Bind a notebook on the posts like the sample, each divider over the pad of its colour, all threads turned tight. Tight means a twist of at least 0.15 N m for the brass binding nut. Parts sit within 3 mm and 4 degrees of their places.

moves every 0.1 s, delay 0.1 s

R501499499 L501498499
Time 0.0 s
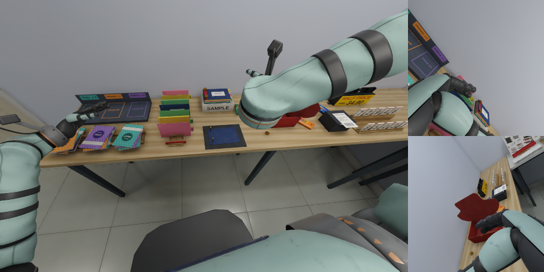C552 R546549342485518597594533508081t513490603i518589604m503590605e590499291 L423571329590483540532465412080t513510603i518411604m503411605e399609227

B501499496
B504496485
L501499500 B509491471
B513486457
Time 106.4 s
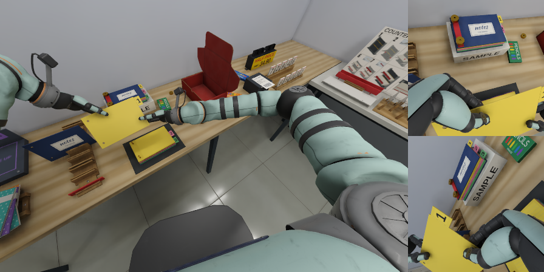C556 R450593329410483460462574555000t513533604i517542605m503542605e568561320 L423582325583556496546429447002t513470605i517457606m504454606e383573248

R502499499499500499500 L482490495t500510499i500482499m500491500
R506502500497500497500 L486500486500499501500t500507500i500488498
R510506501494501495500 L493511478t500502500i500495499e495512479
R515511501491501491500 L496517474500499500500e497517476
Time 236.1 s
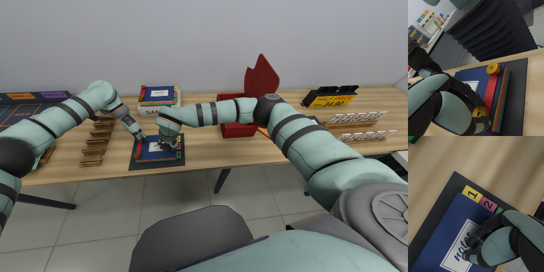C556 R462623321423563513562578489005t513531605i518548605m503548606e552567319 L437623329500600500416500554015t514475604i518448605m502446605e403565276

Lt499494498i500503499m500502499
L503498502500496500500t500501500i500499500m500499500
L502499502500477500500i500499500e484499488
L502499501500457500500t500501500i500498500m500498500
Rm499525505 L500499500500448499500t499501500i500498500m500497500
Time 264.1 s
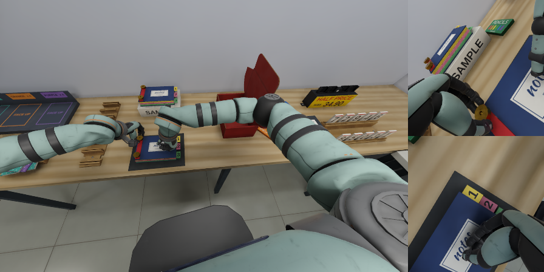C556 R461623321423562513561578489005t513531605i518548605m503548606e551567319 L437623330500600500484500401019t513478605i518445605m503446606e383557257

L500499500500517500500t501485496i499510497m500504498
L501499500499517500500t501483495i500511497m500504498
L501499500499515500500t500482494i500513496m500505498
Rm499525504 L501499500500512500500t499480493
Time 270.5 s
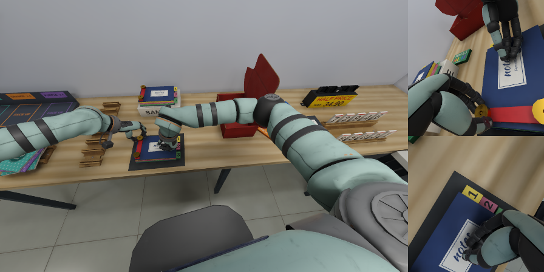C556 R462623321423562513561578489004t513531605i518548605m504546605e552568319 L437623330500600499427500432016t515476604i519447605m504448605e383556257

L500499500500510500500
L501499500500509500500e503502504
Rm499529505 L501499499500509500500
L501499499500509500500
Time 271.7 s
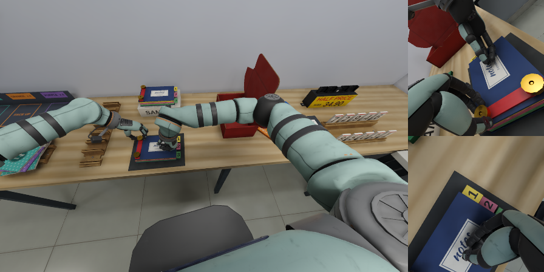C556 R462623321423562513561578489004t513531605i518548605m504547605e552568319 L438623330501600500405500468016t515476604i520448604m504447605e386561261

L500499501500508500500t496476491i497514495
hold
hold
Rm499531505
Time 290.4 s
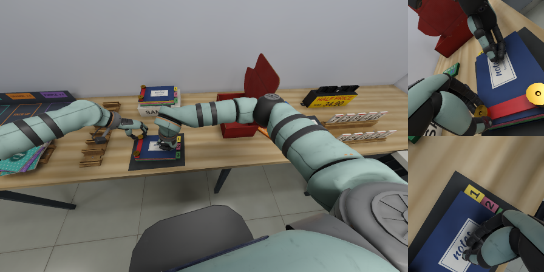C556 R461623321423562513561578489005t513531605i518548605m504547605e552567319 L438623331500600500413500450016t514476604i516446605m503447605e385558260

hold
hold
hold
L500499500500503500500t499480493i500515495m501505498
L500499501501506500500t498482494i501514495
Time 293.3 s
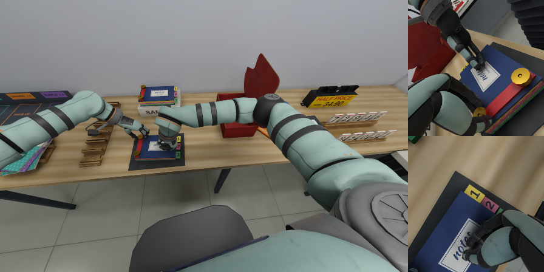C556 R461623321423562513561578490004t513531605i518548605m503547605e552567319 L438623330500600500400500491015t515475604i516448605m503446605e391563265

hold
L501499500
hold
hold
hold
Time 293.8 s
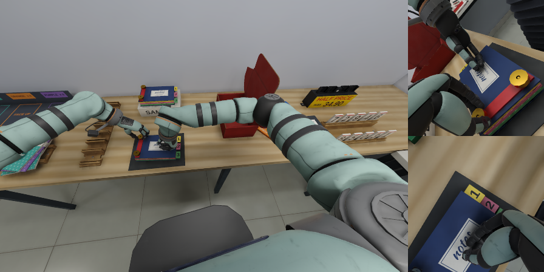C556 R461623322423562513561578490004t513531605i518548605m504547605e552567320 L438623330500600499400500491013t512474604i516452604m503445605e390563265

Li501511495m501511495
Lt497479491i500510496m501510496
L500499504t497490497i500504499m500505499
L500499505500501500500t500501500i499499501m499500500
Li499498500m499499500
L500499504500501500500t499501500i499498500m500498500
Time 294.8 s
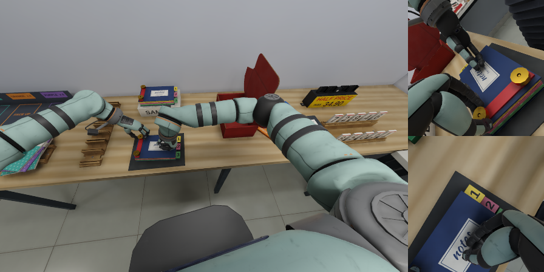C556 R461623321423562513561578490004t513531605i518548605m503547605e552567319 L438623331501600499400501493023t513479604i517446605m503441605e391563266

Rm498530505
Lt501503500i501495500
Lt501498500i501501500m500501499
L500497500m500501500
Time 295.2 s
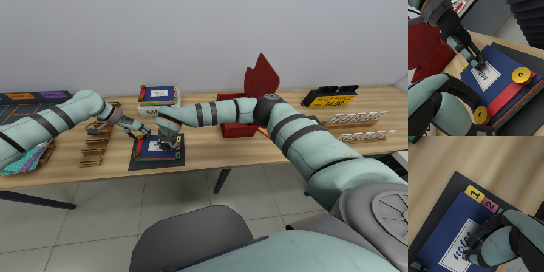C556 R461623321423562513561578490004t513531605i518548605m503547605e552567319 L438623331501600499400501492041t512488604i517433605m503435605e391563265

L500494500
L501491499
L501489499501499501500
L500492500501484501500
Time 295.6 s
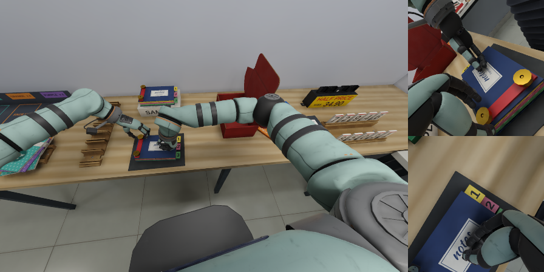C556 R461623321423562513561578490005t513531605i518548605m503547605e552567319 L438620330500600500400500492037t513485604i518435605m503436605e390561265

L500497500500462500500
L500499500500452500500
Rm499530505 L500499500500453500500
L501499493500461499500
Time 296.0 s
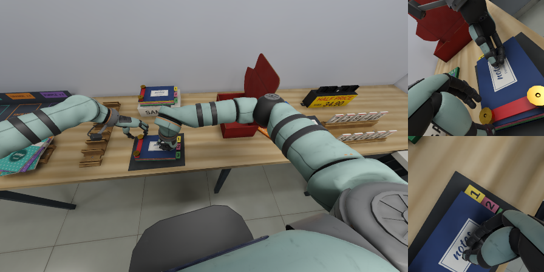C556 R461623321423562513561578490005t513531605i518548605m503547606e552567319 L438619331499600500420499440037t513485604i518435605m503436605e383554258

L503498476501476499500
L503498463501486500500
L502499458500490500500
L501501465499494500500
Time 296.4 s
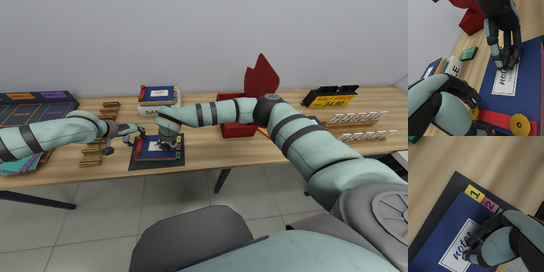C556 R461623321423562513561578489005t513531605i518548605m504548606e552567319 L439619316500600501446501416037t513485604i518435605m503436605e377550248

Rm498529504 L501505482499501500500
L501509496499507500500
L501509500499509500500e502498505
L501506501500507500500
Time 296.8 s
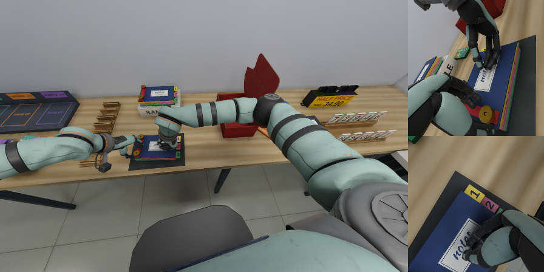C556 R461623321423562513561578490004t513531605i518548605m503547605e552567319 L439622312500600500442500419037t513485604i518435605m503436605e376550246

L501503500500504500500
L500500500
L500499500
hold
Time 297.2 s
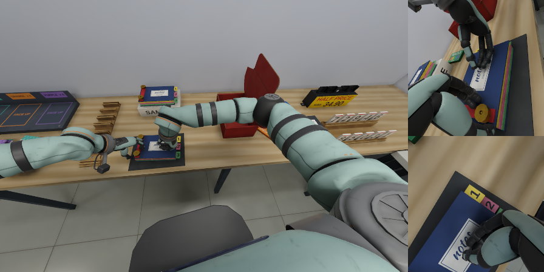C556 R461623321423562513561578490004t513531605i518548605m503547605e552567319 L439623312500600500438500422037t513485604i518435605m503436605e377550246

Lt500496501i500503501m500505500
Li500504501
Lt500496500i500504500m500505500
L501499500500501500500t500494500i500506500m500505500
Lt500494500i500506500m500505500
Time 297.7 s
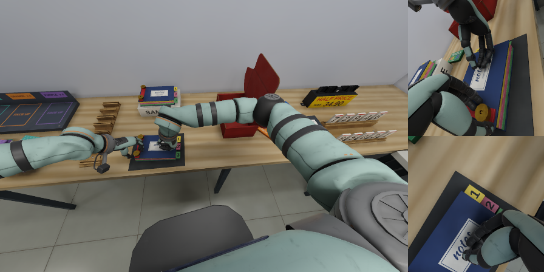C556 R461623321423562513561578490004t513531605i518548605m503547605e552567319 L439623312500600500437500422027t513481605i518440605m503442605e377550246

Lt500495500i500505500m500505500
L500499500500501500500t500495500i500506500m500505500
Rm499529504 Lt500500499i500502500m500505500
Lt500498499m500501499
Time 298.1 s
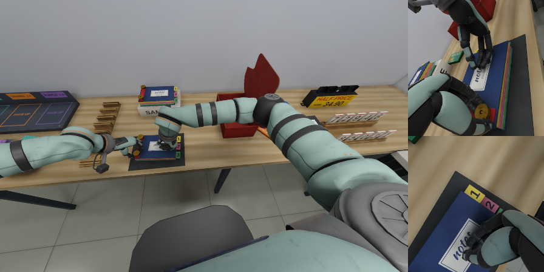C556 R461623321423562513561578490004t513531605i518548605m504547605e552567319 L439623312500600500436500423020t513478605i518444606m503447606e376550246

Lt501488497i500508498m501503499
L501500500500503500500t502477493i499515495m501506497
L501499500500510500500t503469487i499521491m501510495
L501499500500514500500
Rm498530505 L501499500500513500500m500510496
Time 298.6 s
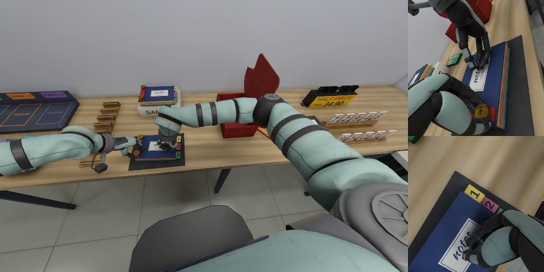C556 R461623321423562513561578489004t513531605i518548605m504547605e552567319 L439623312500600500427500431016t513475604i518445605m504448604e377548248

L501499500500511500500i499521492m500509497
L501499500500510500500
L502499500500509500500
L502499499500506501500
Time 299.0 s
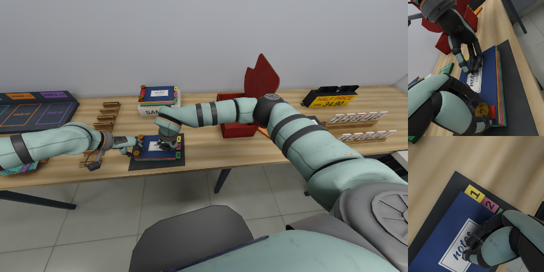C556 R462623321423562513561578489004t513531605i518548605m503547605e552567319 L438623312500600500419500442015t516475604i517444606m503450605e378549248

L502499499500504501500
Rm498531505 L502499500500504500500t498471488i500522491m501507497
L501499500500503500500t498473489i499521492
L501499500500503500500t498472488
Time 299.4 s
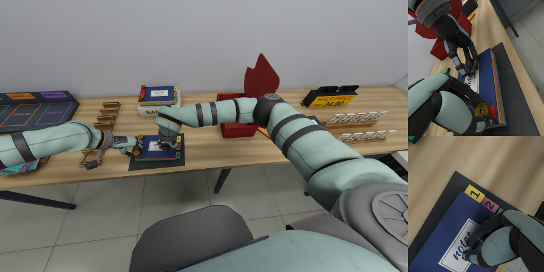C556 R461623321423562513561578490004t513531605i518548605m503547605e552567319 L439623312500600500415500447015t516475605i520446606m503449605e378549249

L501499500500504500500t498471487m501508496
L501499500500506500500
L500499501500508500500t497473488m501508496
L500499501500509500500t496478491i501517494m501506497
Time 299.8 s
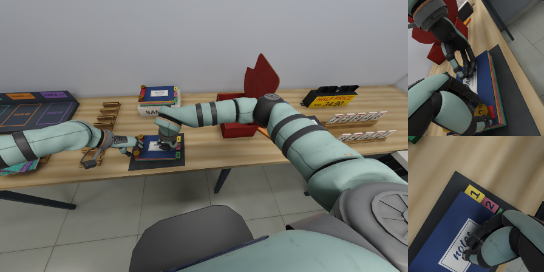C556 R461623321423562513561578490004t513531605i518548605m503547605e552567319 L439623312500600500411500454015t516475604i516445606m502449605e378551249

L501499501500510500500t496475490i501519493m501507497e502502504
Rm499530504 L501499501500509500500t496473489i501521492
L501499500500509501500t495471487i500521491m502508496
L501499500500510501500
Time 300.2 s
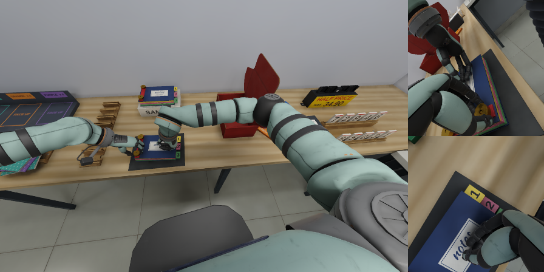C556 R461623321423562513561578490004t513531605i518548605m504547605e552567319 L439623312500600500406500466015t517475604i518445606m502449605e379552251

L501499500500509500500
L501499500500506500500t493472487
L501499500499504500500
L501499499499504500500t491472487m501507497
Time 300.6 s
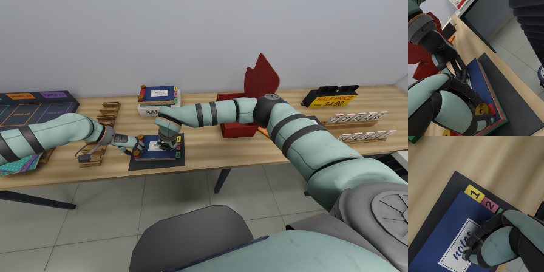C556 R461623321423562513561578489004t513531605i518548605m504547605e552567319 L439623312500600500403500477015t519475604i518445605m503449604e380553252

Rm498531505 L501499499500504500500
L501499499500504500500t489472487
L501499500500500500500
hold
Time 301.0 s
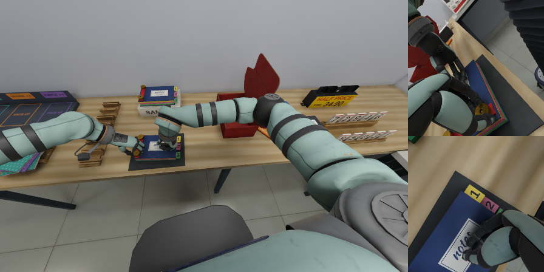C556 R461623321423562513561578489004t513531605i518548605m503547605e552567319 L439623312500600500402500480015t519475604i518445605m503449605e380554252

hold
Lt488472487
hold
Lt489472488i499520492
Lt495487496i500510497m500503499
Lt500501500i501500500m500499500
L501497500i501499500
Rm499531504 L501494499t499502500i500498500m500498500
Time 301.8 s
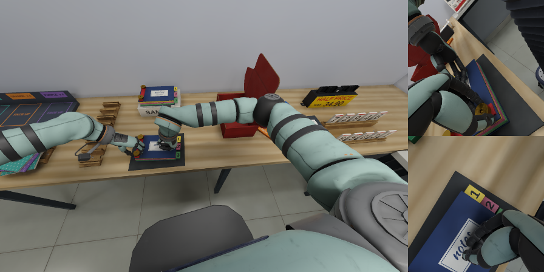C556 R461623321423562513561578489004t513531605i518548605m503547606e552567319 L439623312500600500402500478017t520476605i518444606m503449605e380553252

R501504499t500498500i500502500m499533503 L500490499500500500500t498502500i500498500m500498500
R501499499t500500499i500500501m499531504 L500487500t499500500i500499500
R502493499t500495499i500505500m499534501 L497484500500499499500t498506500i500495500m500493500
R504486499t500498500i500502500m499528501 L491482501501497497500t496507500i500493500m500491500
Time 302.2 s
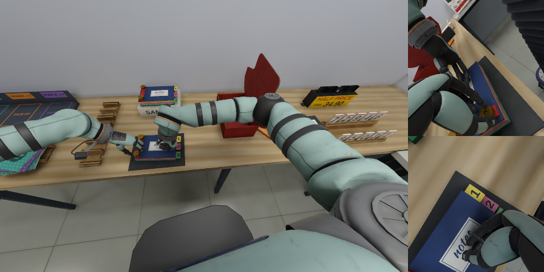C556 R461621321423562513561578489009t513530604i518549606m503555607e552566319 L439619312501600500402501478021t519478605i518442606m503446605e379551250

R513481498t500494501i500506500m499525499 L483482502503493494500t495505500i500495500m500493500
R525478495t500496500i500504500m500513498 L476482502504490491500t496503500i500497500m500495500
R533477493t500493500i500508500m501493499 L472483501504489490500t497504500i500497500m500496500
R538479493t500492500i500508500m501484499 L471484501504488490500t498501500i500500499m501498500
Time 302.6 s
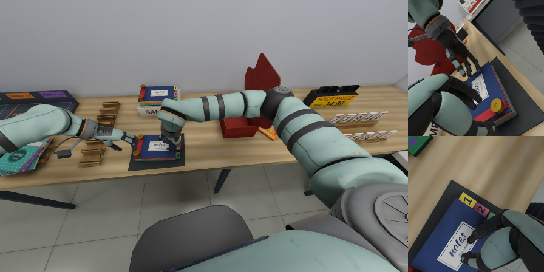C556 R469613319423562513561579490030t512525605i518554605m503581607e561560320 L430611312511599505406512467034t514484605i518436606m503438605e374549239

R541480493t500493500m501483499 L471485502504488490500t499505500i500497500m501496500
R541480493 L471485503505489490500t499500500i500501500m500499500
R536483494t500496500i500503500m500496499 L475487503504490491500t500503500i500497500m500497500e496507481
R529486495 L481490501503492493500t500502500e497510484
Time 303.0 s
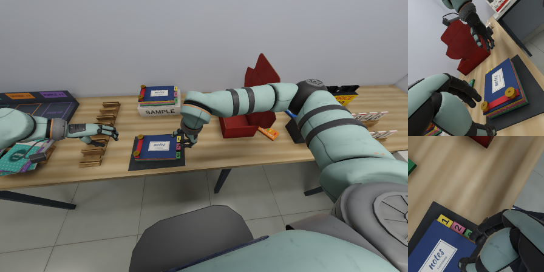C556 R486604317422562514561579490033t512518604i518561606m504564606e578554319 L417604314524596515417529453039t513487605i518434606m504434605e372550229

R519491496 L488494500502495496500e499509492
L496497500
hold
hold
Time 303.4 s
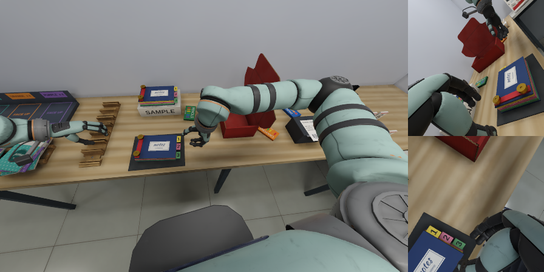C556 R492602316423562513561579490035t512515605i518563606m503563605e583553318 L412602315528594519421534449043t513488605i518432605m504433605e371552227

L501499499
R501498499
hold
L502499498
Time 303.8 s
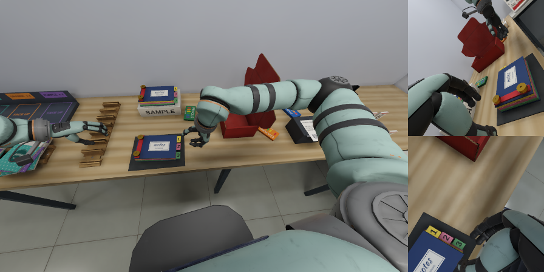C556 R492601316423562513561579489035t512515605i518563606m503563605e583553318 L412603314528594519421534449043t513489605i518432605m504433605e371552226

L502499498
hold
hold
hold
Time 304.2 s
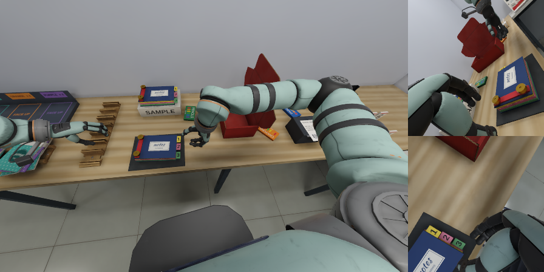C556 R492601316423562513561579489035t512515605i518563606m503563605e583553318 L413603314528594519421534449043t513489605i518432605m504433605e371552226

hold
hold
hold
hold
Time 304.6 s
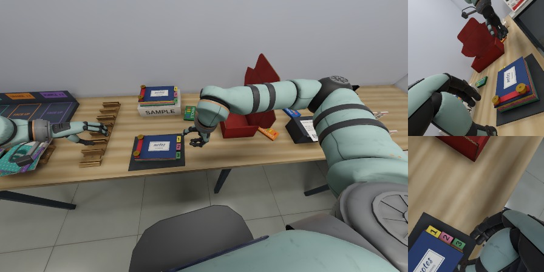C556 R492601316423562513561579489035t512515605i518563606m503563605e583553318 L413603314528594519421534449043t513489605i518432605m504433605e371552226

hold
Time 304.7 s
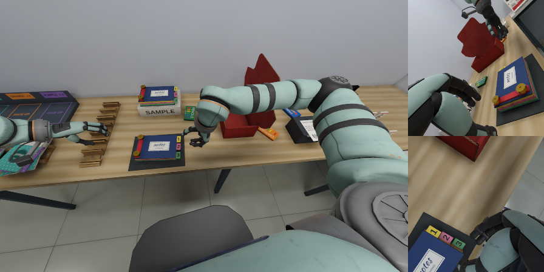C556 R492601316423562513561579489035t512515605i518563606m503563605e583553318 L413603314528594519421534449043t513489605i518432605m504433605e371552226

L501498499
done
